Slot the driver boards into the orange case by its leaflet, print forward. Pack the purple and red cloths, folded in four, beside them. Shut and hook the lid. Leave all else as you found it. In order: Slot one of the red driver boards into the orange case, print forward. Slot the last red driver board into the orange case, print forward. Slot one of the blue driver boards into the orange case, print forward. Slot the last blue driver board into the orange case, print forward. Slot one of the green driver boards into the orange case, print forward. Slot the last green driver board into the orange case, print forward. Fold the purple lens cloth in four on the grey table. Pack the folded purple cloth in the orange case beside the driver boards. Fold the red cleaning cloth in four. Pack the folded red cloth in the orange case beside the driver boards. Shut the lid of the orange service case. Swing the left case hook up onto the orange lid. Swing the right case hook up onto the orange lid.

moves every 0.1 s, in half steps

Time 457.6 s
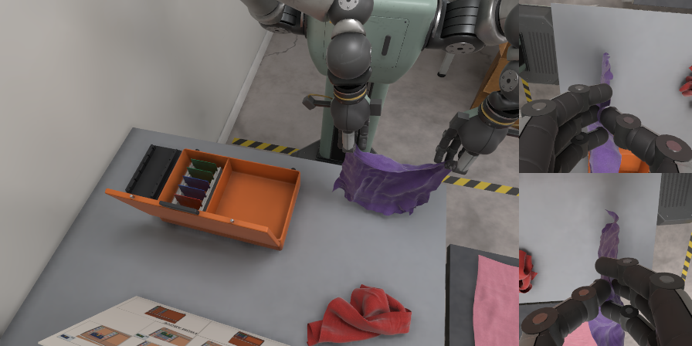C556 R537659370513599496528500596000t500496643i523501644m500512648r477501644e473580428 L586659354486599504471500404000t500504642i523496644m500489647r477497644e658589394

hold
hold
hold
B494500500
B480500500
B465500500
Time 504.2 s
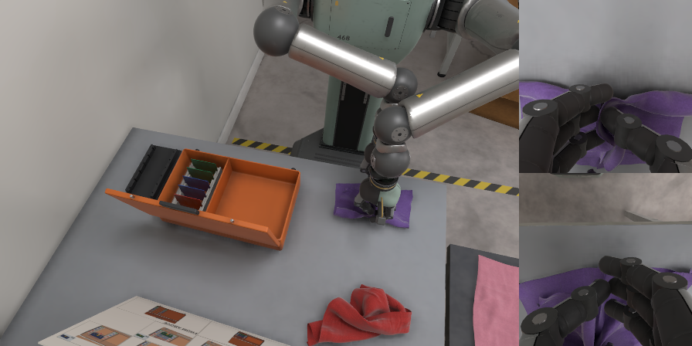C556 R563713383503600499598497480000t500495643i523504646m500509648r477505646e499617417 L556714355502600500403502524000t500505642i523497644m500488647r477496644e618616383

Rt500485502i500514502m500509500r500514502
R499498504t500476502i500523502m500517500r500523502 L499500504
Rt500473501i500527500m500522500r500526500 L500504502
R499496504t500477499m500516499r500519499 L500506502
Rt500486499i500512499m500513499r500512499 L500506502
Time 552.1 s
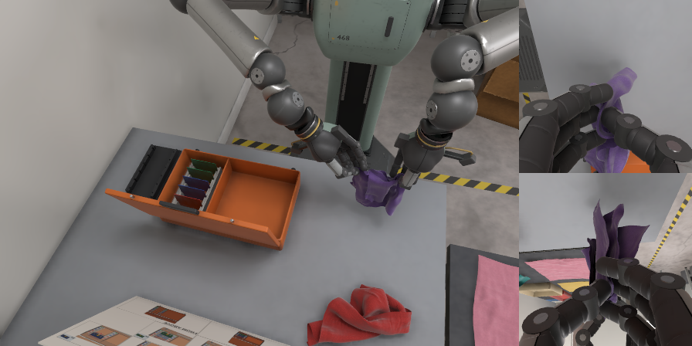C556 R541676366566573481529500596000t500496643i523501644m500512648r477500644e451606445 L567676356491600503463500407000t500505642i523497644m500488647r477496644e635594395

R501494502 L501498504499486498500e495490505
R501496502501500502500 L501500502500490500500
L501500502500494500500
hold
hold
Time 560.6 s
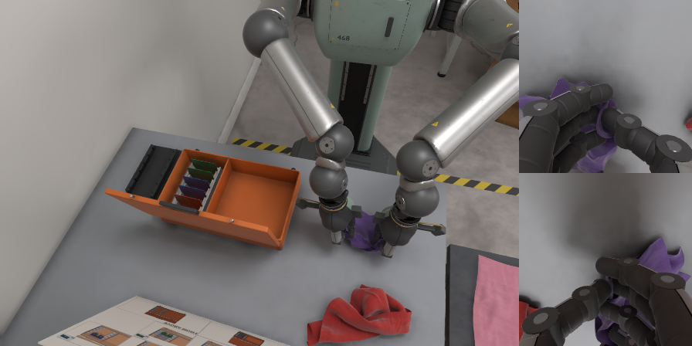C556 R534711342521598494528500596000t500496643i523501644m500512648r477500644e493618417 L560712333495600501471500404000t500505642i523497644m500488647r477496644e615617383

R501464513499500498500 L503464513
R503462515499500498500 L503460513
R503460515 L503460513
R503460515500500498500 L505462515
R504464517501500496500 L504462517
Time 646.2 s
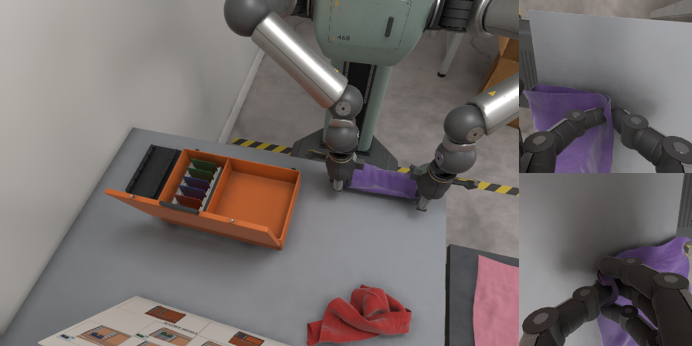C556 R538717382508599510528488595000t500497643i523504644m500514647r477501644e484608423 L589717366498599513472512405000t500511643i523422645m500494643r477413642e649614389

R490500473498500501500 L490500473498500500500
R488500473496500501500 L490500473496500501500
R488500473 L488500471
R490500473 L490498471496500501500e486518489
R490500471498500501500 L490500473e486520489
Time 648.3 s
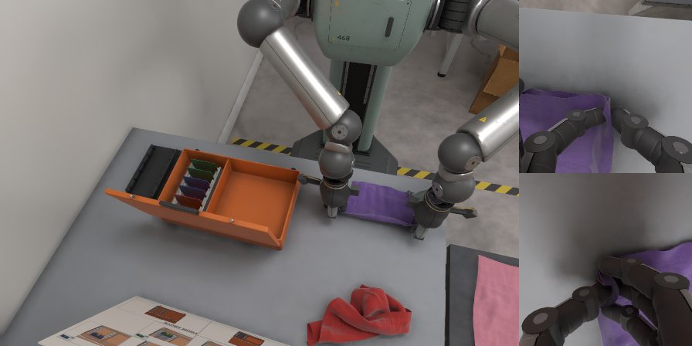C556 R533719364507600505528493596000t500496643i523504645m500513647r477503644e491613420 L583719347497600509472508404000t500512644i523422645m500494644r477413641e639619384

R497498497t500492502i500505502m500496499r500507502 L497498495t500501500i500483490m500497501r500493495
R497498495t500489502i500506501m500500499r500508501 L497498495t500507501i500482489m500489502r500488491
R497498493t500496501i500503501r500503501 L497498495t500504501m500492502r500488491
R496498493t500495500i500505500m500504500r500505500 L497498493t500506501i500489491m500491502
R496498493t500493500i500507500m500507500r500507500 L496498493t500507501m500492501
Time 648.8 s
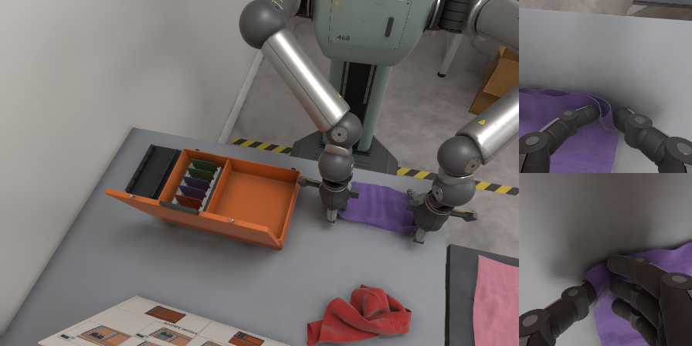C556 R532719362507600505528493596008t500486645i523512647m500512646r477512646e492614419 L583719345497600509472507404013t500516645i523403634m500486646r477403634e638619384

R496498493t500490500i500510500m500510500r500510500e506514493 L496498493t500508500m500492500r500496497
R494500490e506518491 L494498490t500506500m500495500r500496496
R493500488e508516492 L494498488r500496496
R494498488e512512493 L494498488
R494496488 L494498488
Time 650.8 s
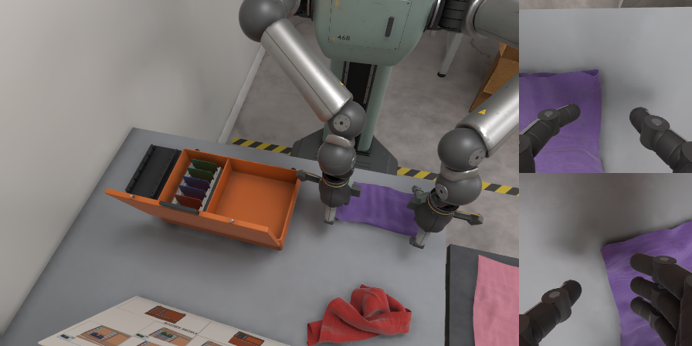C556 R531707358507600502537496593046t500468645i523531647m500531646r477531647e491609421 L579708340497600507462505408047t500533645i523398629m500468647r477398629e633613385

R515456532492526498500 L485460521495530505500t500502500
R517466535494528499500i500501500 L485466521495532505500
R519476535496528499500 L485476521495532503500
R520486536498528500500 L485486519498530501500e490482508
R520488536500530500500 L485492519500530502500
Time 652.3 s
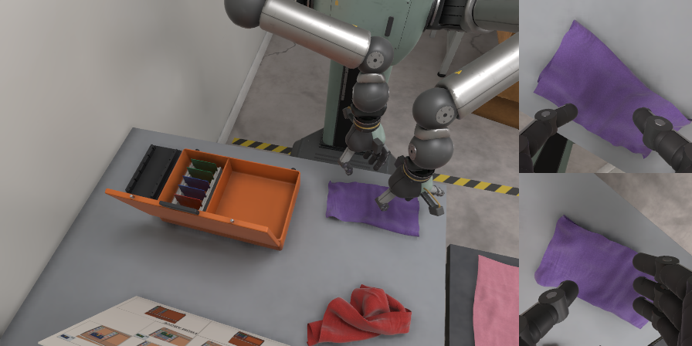C556 R549696383503600492591500541049t500466645i523533647m500533646r477533647e485604425 L568699354498600506406500466050t500534645i523398629m500467646r477398629e629602390

R506498508500504500500
L499498504500502500500
hold
hold
Rt500499500i500501500r500501500
Rt500493502i500510502m500506502r500510502
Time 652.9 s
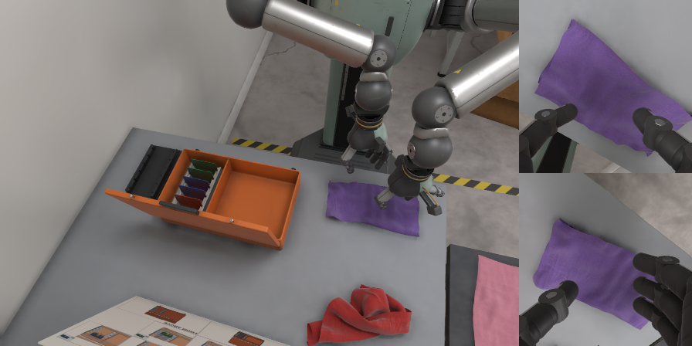C556 R550696384503600492592500540050t500465645i523533647m500533646r477533647e486604425 L568699355498600507405500469050t500534645i523398629m500467646r477398629e629602390

Rt500480504i500530501m500519504r500530501
Rt500466502i500553492m500530502r500549494
Rt500468499i500552486m500530499r500550487
Rt500475496m500524496r500536486
Ri500517490m500514497r500520489
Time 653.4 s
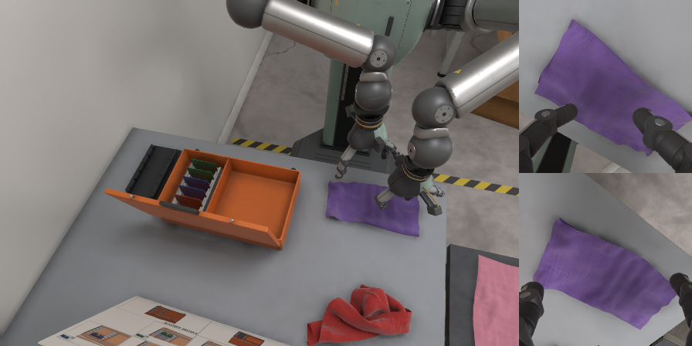C556 R550696383503600492592500540122t500430647i523593637m500570648r477592637e486604425 L568699355498600507405500469050t500534645i523398629m500467646r477398629e629602390

Rt500492497i500511491r500511493
Ri500508493r500507494
Rt500498499r500506495
Le502516492
Rt500499500 Le508530485
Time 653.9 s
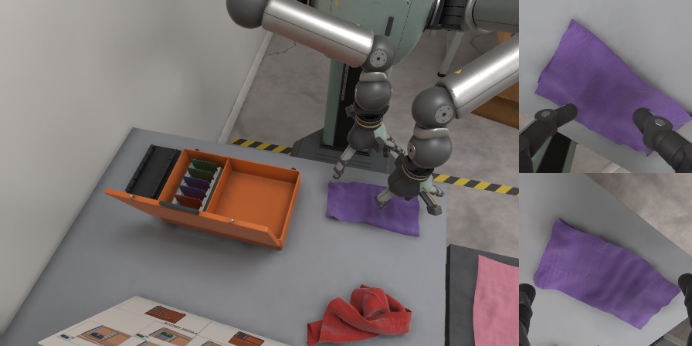C556 R550696384503600492592500540126t500425645i523602629m500574647r477602629e486604425 L568699355498600507405500469050t500534645i523398629m500467646r477398629e629603389

Le508538481
L498500501e506538483
Rt500504500m500497500 Le503528488
R501498504500502498500t500508500m500493500 L497498503500502500500
R507498506500508498500t500510500m500490500 L493496504498506500500
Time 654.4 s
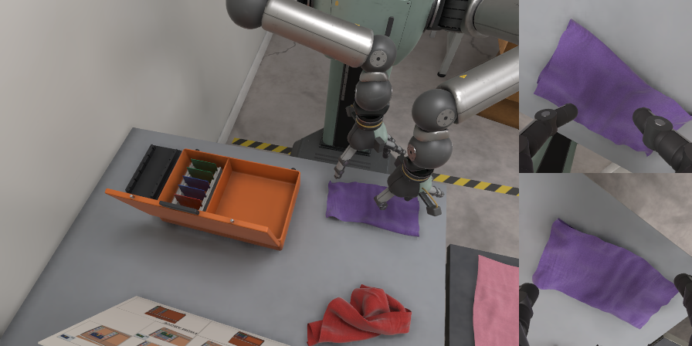C556 R551696384504600492592500539122t500430645i523602629m500569647r477603629e486604425 L568699355498600507405500470050t500534645i523398629m500467646r477398629e632610386

R511500507500512500500t500511500m500490500 L488500507498510500500e481488504
R515502508502516500500t500509500m500490500 L486504507499514498500e474486504
R519504508502518499500t500508500m500490500 L484504507499516498500
R519506508502520499500t500506500m500489500 L484508509499518498500
R517508508502522499500t500506500m500489500 L484512509498520500500
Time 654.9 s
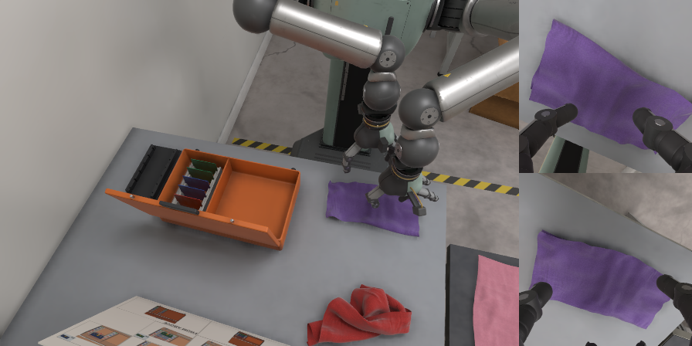C556 R555698385503600493597499523094t500442646i523602629m500553647r477603629e489606423 L564701356501600505401502484050t500534645i523398629m500467646r477398629e626607387

R517508506502522499500t500506500m500489500 L486516509498518500500
R517510506502520499500t500507500m500489500 L486518507498518500500
R515512506502520499500t500508500m500489500 L486518507497518497500
R513514505502520499500t500509500m500488500 L488520507497518497500
R513516505502522499500t500509500m500495500e514510493 L488522507499520498500
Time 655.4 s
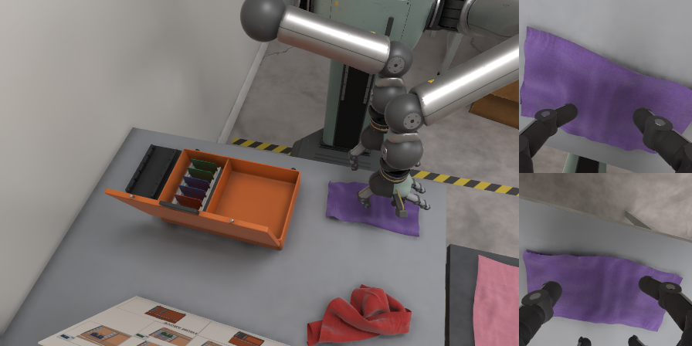C556 R559701386503600495600497503068t500451646i523602629m500537647r477603629e493610421 L561707357503600503400503501050t500534645i523398629m500467646r477398629e622609386

R514516503500522498500t500509499m500495499e514510493 L488524507498520500500
R512514501500520498500t500509499 L490526508496518499500
R510516500502520499500t500508500m500498500 L490530508496518499500e488522491
R508518500502520499500t500504500e515506495 L490532506498516500500
R506520499502518499500t500505500e517500498 L494536507498514500500
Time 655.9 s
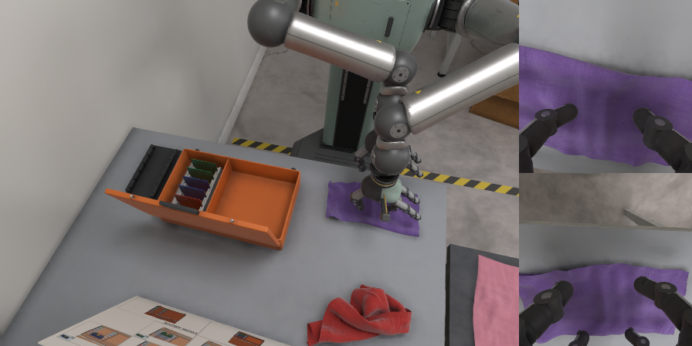C556 R563706386503600496599496484055t500461645i523602629m500534647r477603629e496612419 L558715358504600500402504517050t500534645i523398629m500467646r477398629e618613384

R506516501502514499500t500501500m500498500e513504497 L496532507498512501500
R503512503502510500500t500505499i500499501m500491498r500497502 L497522505498508501500
R501506502t500502500i500501500m500499500r500500501 L497512503
Rt500502500m500502500 L500504502500502500500
Rt500501500 L500500502
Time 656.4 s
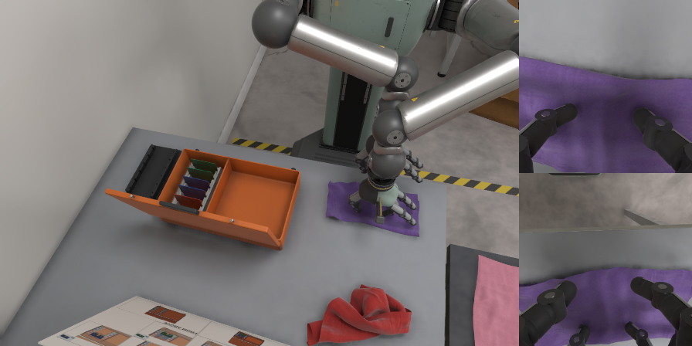C556 R563709386502600497597497478049t500465645i523604628m500531646r477602629e498613419 L558720359504600499403504523050t500534645i523398629m500467646r477398629e617616383

R500498502i500499501
hold
hold
L500502502
L500504502
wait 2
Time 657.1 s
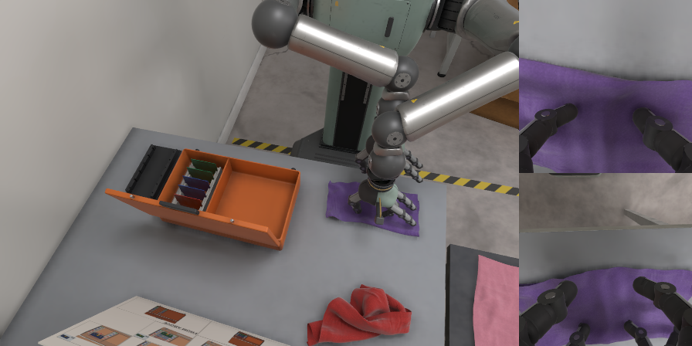C556 R563709386503600497598497478050t500465645i523603629m500533646r477602629e498613419 L557721359504600499403504523050t500534645i523398629m500467646r477398629e617616383

hold
L500502502
hold
L500502502
hold
Lt500501500
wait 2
L500502500
L499502498
L497502493
L498502491t500502501
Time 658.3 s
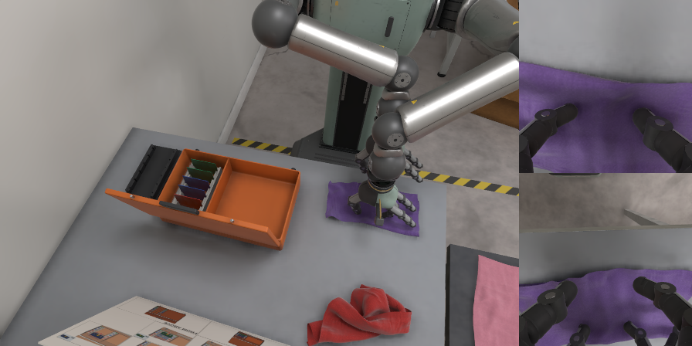C556 R563709386503600497598497478050t500465645i523603629m500533646r477602629e498613419 L557721358503600499403503523050t500534645i523398629m500467646r477398629e617616383

L498502489
L496502489
L496502491
L496502491
L496502489
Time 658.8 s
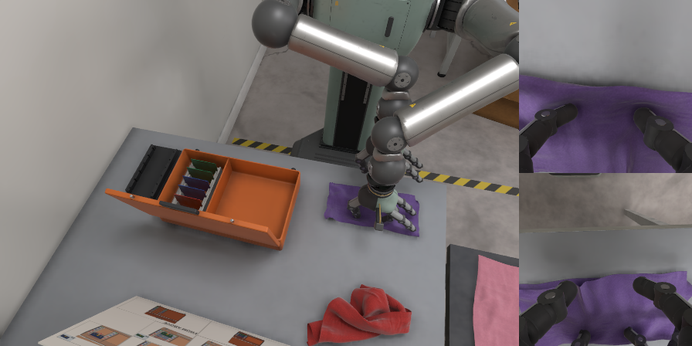C556 R563709386503600497598497478050t500465645i523603629m500533646r477602629e498613419 L557721355503600499403503523051t500535645i523398629m500467646r477398629e616617383

L498502491
L498502491
L498504491t500499500
L497504493t500499500
hold
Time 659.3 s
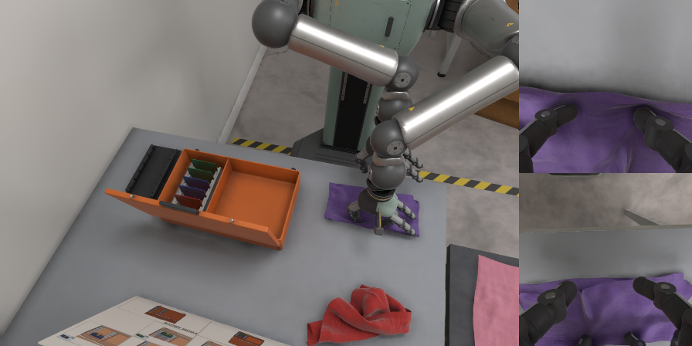C556 R563709386503600497598497478050t500465645i523603629m500533646r477602629e498613419 L556721352503600499403503523051t500535645i523398629m500467646r477398629e614617383

L499502498
hold
hold
hold
L501498502
L501494502500498500500
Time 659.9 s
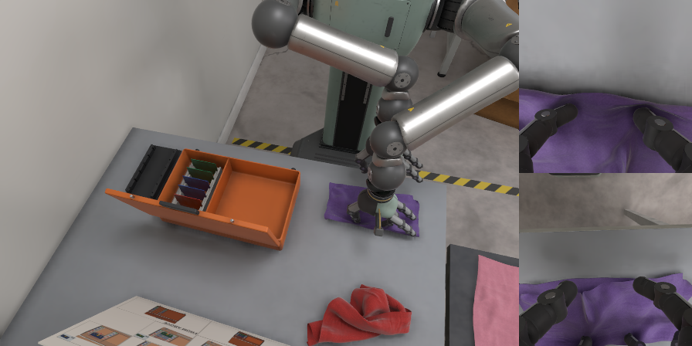C556 R563709386503600497598497478050t500465645i523603629m500533646r477602629e498613419 L556720352503600499403503523051t500535645i523398629m500467646r477398629e614617383

L501488504500498502500
L501484506501500504500
L502488511501500504500
L503494515501500504500
L504496517501500504500
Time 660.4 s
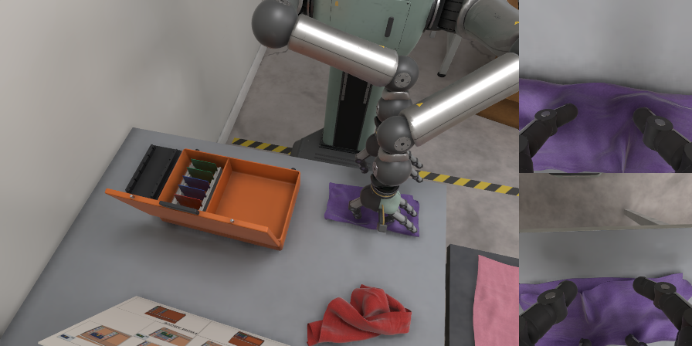C556 R563709386503600497598497478050t500465645i523603629m500533646r477602629e498613419 L556718354499600500403499522050t500535645i523398629m500467646r477398629e618616383

L504498519501500504500
L503502515
L501506513
L502508509
L501508506
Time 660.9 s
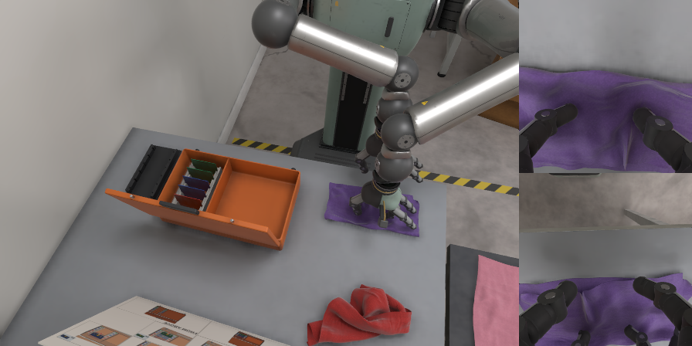C556 R563709386503600497597497478050t500465645i523603629m500533646r477602629e498613419 L557720357498600501403498522050t500535645i523398629m500467646r477398629e621617383

hold
hold
hold
L500502502
hold
L500502502
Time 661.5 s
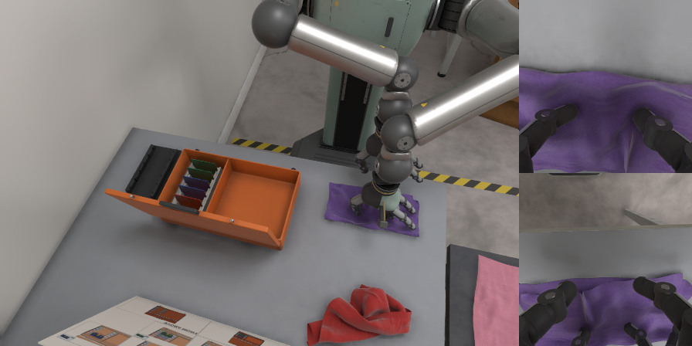C556 R563709386503600497598497478050t500465645i523603629m500533646r477602629e498613419 L557721357498600501403498522050t500535645i523398629m500467646r477398629e621617382

hold
hold
L500502502
L500504502
hold
Lm500500501
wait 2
L498504500
L499504496
L498504491
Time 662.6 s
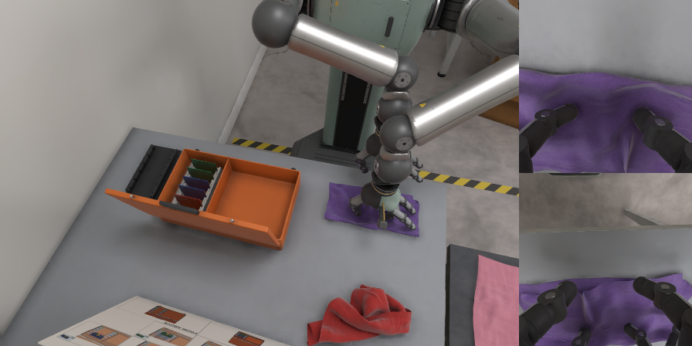C556 R563709386503600497598497478050t500465645i523603629m500533646r477602629e498613419 L557721356499600501403498522050t500535645i523398629m500467646r477398629e620618382

L498504489
L498504489m500499502
L498504489
L498504489m500498502
L498504489m500497501
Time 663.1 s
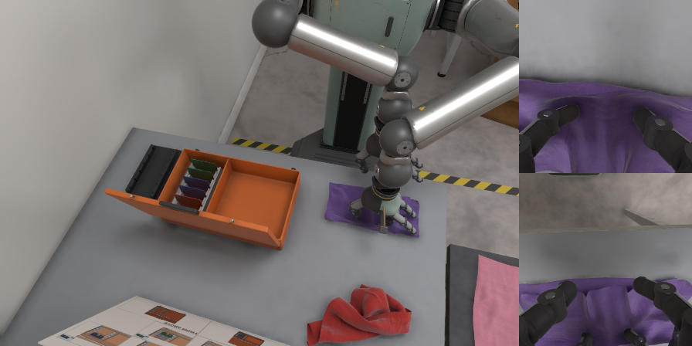C556 R563709386503600497598497478050t500465645i523603629m500533646r477602629e498613419 L557721353499600501402498522048t500535645i523398629m500469647r477398629e619618382

L498504491
L498504491m500496501
L499504494m500496501
L501504496m500496501
L500504498
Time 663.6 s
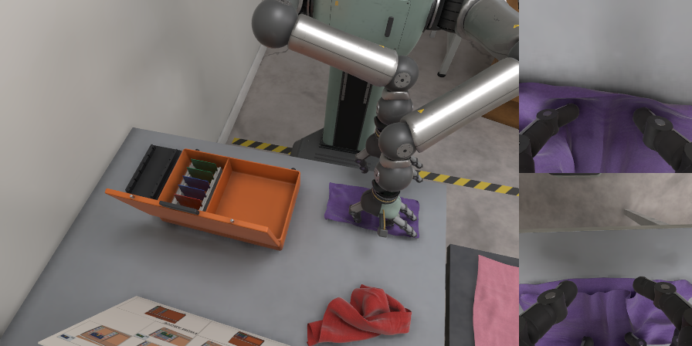C556 R563709386503600497598497478050t500465645i523603629m500533646r477602629e498613419 L557721351499600501402498522049t500535645i523398629m500468647r477398629e618618382

Lm500495501
hold
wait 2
Lm500495501e510526492
L500504500e515542487
L500504500500500502500e515548487
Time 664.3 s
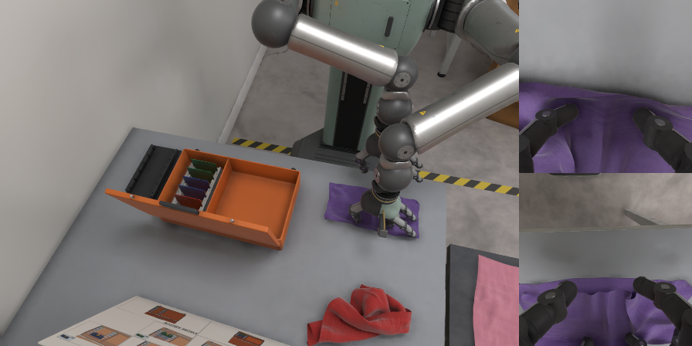C556 R563708386503600497597497478050t500465645i523603629m500533646r477602629e498613418 L556721351498600500403498522050t500535645i523398629m500467647r477398629e620622381

Rt500499500m500501500 Le512542491
R498502500 L502504500
R497502493500502500500
R495506486
R493512484500502500500 L500504502500500498500
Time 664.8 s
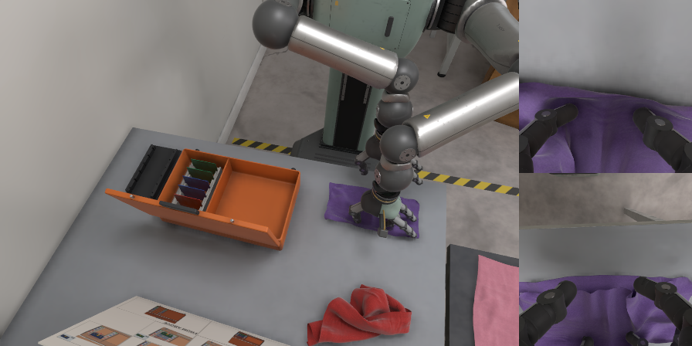C556 R563709384503600497597497477052t500464645i523603629m500534646r477602629e499614418 L556721351498600500403498522050t500535645i523398629m500467647r477398629e621627380

R494516482500502502500
R494516482500504502500 Lm500495501
R495516486 L500502502502500500500
R494516488500502502500 L500502502502500499500
R494516488500502502500 L500502502500500498500m500496501
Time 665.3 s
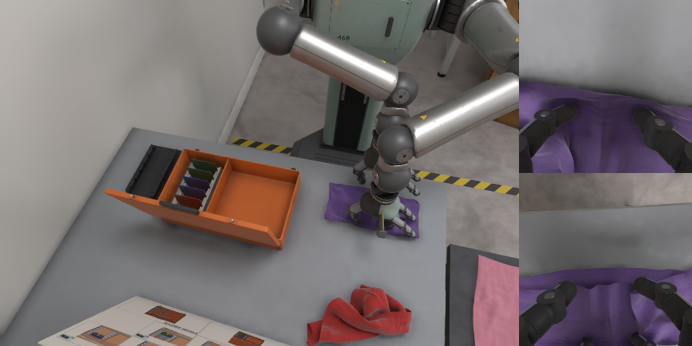C556 R562714379501600498597498475052t500464645i523603629m500534646r477602629e501617417 L556721351500600501403500522051t500535645i523398629m500466647r477398629e619627380

R496518491500502502500
R497520493500502500500 L501502502500500498500m500497501e497514497
R499520496 Le495516497
R499518496500500500500 L500502502
R500512498
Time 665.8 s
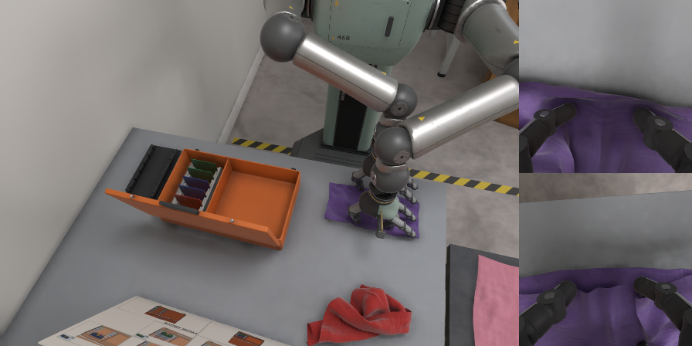C556 R561719377500600498596499474052t500464645i523603629m500534646r477602629e502620416 L556721351501600501403501522052t500535645i523398629m500465647r477398629e619628380

Lm500498500
Lm500499500
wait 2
R498500501 L500504502t500500499
R498504501 L500506502m500500501
Lm500501500
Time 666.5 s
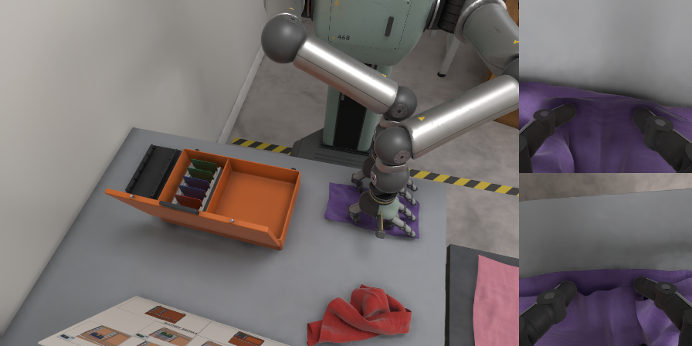C556 R561720377500600498596499473052t500464645i523603629m500534646r477602629e503621415 L556721351501600501403501522052t500535644i523398629m500465647r477398629e619628380

hold
R500502502
Lm500501500
Lt500496500i500502502m500507499r500502502
Lt500493499i500505504m500512498r500505504
R500504502 Lt500492499i500506505m500512498r500506505
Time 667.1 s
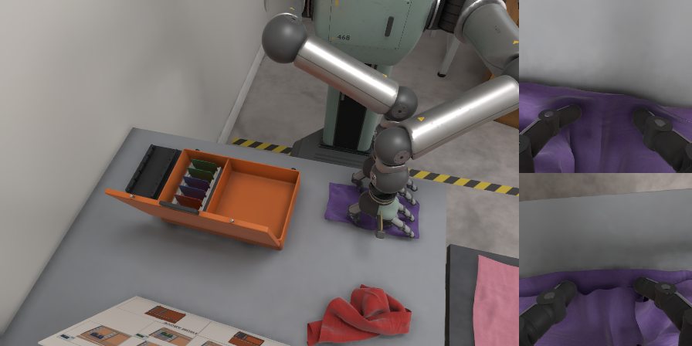C556 R561720377500600498596499473052t500464645i523603629m500534646r477602629e503621415 L556721351501600501403501522042t500533644i523401632m500473645r477401632e618628380

Li500506505m500508499r500506505
Rt500500501 L501504502500500498500t500495500i500506505m500503500r500506505
Li500507505m500500501r500507505
Lt500497501i500506504m500498501r500506504
L503504503i500503502r500503502
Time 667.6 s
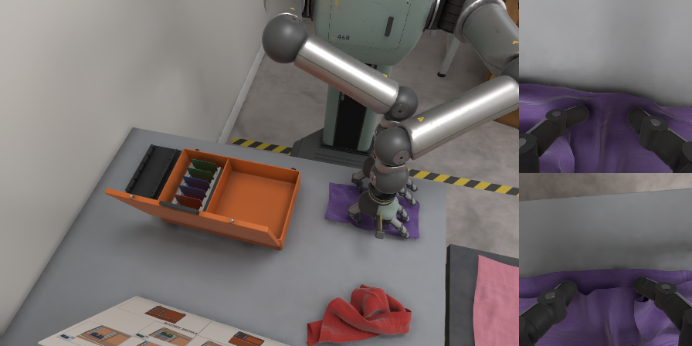C556 R561720377500600498596500473051t500465645i523603629m500534646r477602629e503621415 L556721351501600502403500523035t500529644i523409638m500477645r477409638e618628380

Lt500498501i500498499m500497501r500498499
L503506503i500495497m500498501r500495497
Li500495496r500495496
Li500495496r500496496
Lr500496497
Li500496497r500496497
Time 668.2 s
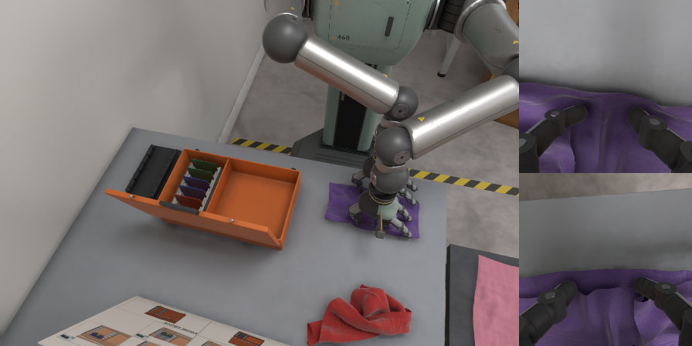C556 R561720377500600498596500473051t500465645i523603629m500534646r477602629e503621415 L556721351501600501403500522036t500529645i523403634m500475646r477403634e619628380

Lr500497498
Rt500502500m500498500 Lt500499500i500498498m500498500
Rt500504500i500499501m500495500r500499501 Lt500501500i500498498m500497501r500496496
Rt500501500i500499500m500500501r500501500 Lt500502500i500497498m500495501
R500504502m500501500 Lt500503500i500497497m500494501
